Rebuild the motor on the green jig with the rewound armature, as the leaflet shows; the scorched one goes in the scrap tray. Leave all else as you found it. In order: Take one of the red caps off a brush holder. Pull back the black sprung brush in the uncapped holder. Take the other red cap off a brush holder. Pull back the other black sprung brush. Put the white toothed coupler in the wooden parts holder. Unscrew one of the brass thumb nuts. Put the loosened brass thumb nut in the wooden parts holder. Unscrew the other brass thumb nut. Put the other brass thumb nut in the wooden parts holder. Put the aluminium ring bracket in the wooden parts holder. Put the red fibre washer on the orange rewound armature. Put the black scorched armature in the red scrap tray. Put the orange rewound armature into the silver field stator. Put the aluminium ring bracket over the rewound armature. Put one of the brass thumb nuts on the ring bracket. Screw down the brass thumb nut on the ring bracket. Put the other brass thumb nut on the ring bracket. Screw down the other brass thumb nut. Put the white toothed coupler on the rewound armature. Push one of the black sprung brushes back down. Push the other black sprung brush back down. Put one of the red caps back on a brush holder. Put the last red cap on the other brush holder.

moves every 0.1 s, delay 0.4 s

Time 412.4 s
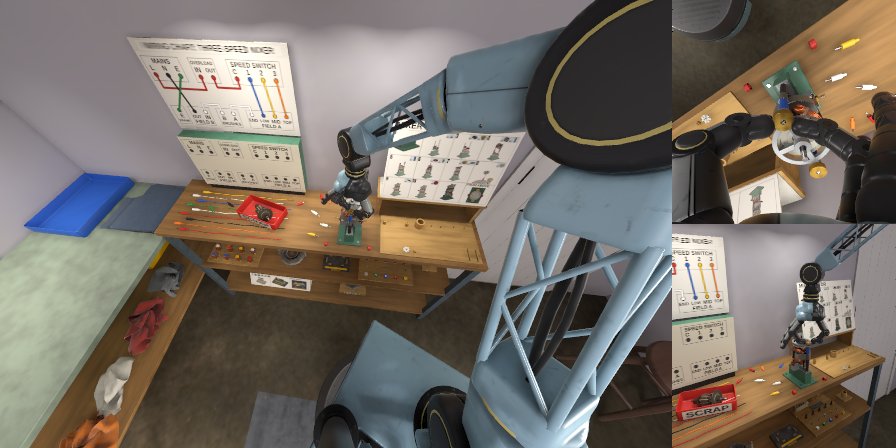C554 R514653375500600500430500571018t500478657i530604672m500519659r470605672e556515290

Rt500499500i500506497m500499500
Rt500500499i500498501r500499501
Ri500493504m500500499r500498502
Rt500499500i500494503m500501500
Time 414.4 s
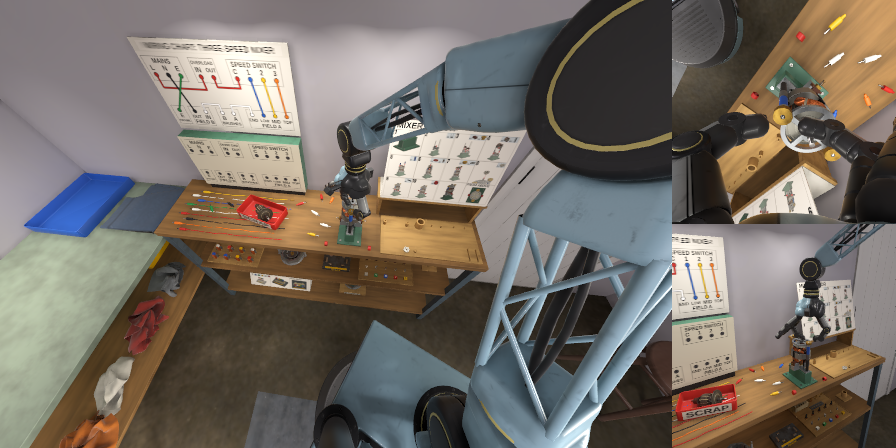C554 R514647375500600500448500585031t500472658i530624657m500526660r470621660e554514287

R520501501500468500500
R522501500500468500500
R522502500500468500500
R522502501500468500500
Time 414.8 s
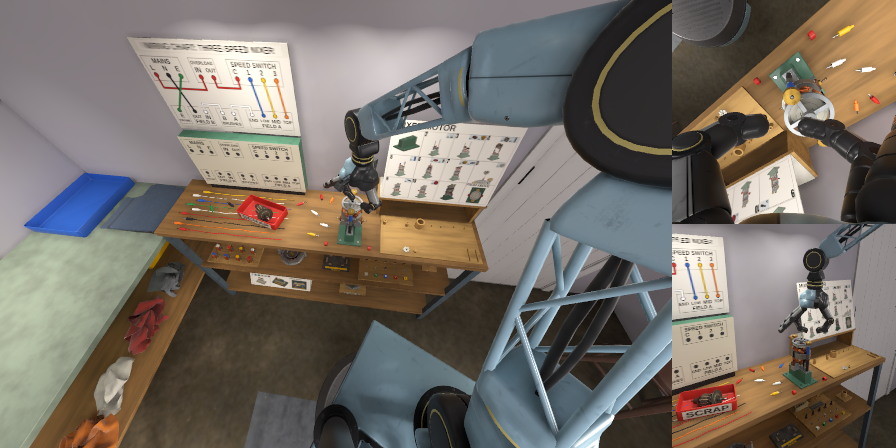C554 R519641375500600500427500568031t500472658i530625657m500526660r470625657e558511283

R522502501500469500500
R522502501500469500500
R521501501500468500500
R521502501500468500500
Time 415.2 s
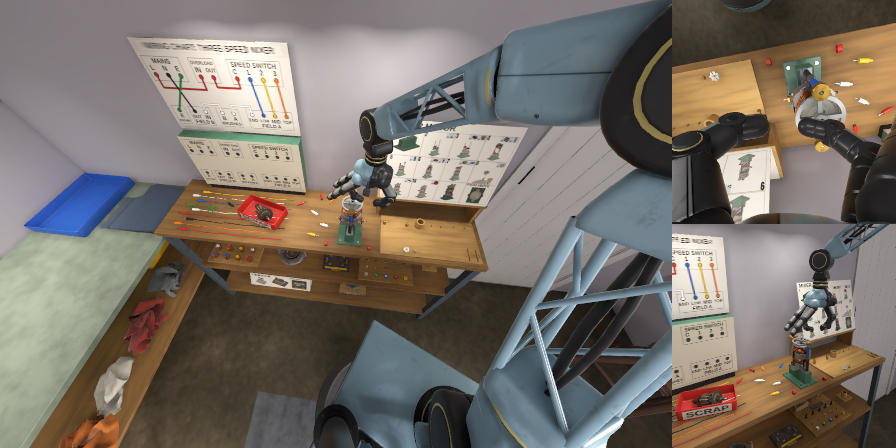C554 R528641376500600500405500532031t500472658i530625657m500526660r470625657e564511283

R521503500500468500500e515505506
R519505500500468500500
R518508500500469500500
R520516499500470500500
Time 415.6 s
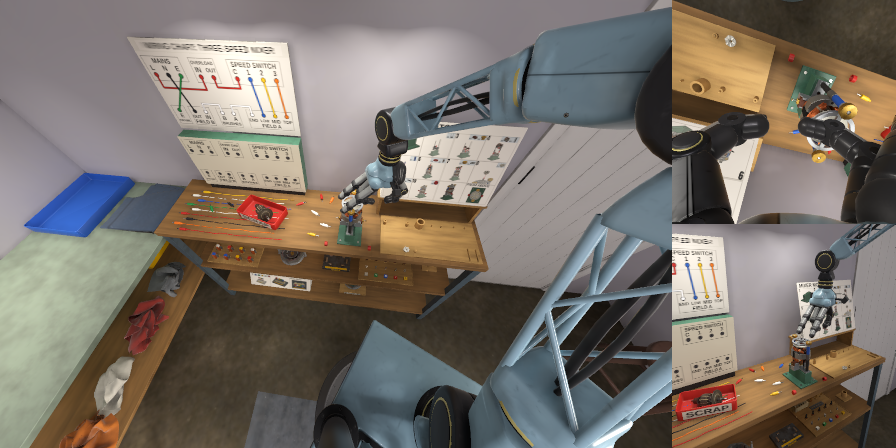C554 R538642377500600500402500479031t500472658i530625657m500526660r470625657e571512283

R522527497501472500500
R519540495501475500500
R516550493500478500500
R514555491500478500500
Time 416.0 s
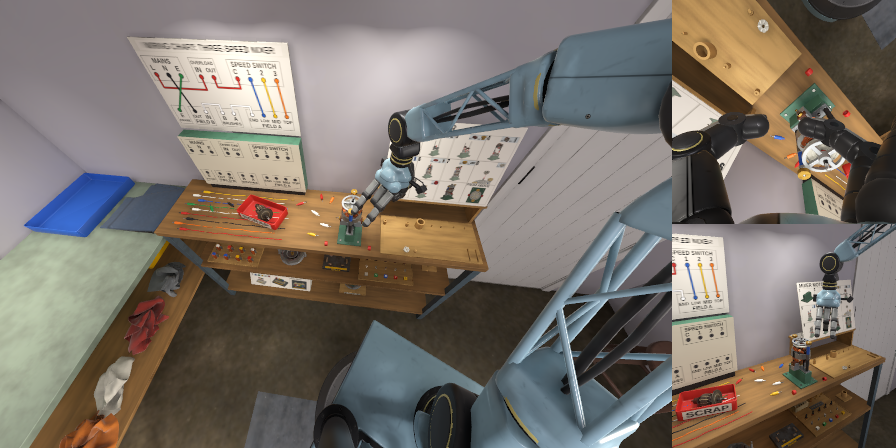C554 R547645378500600500422500437031t500472658i530625657m500526660r470625657e577513283

R515553489501478500500
R520549483501485500500
R524544478501494499500
R525535475
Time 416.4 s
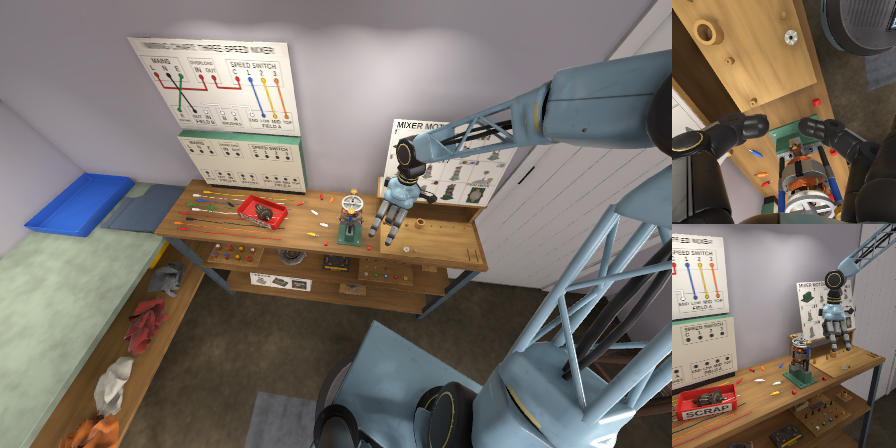C554 R555663376500600499451499413031t500472658i530625657m500526660r470625657e586518290

R523525476500500500500
R519517481
R513511488
R505506493
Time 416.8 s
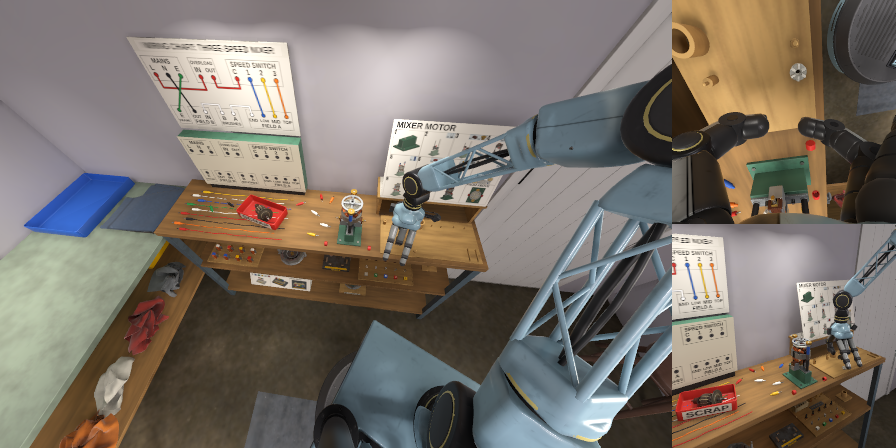C554 R564683369500600500468500405031t500472658i530625657m500526660r470625657e593525298

hold
R500500499
hold
hold
